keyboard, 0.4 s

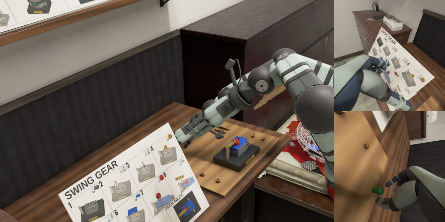R -2 835 1278, -23 89 39, -87 -1 -49, 17, tips 13 18 105, 13 60 105, 5 37 63, -8 34 56. L 64 540 965, -37 66 65, 73 -23 65, 81, tips 13 10 103, 18 -89 104, 3 -89 105, -11 -90 102. Base. Camera 882, -3 47 88, 100 7 0

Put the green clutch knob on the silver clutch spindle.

R> f9 x1
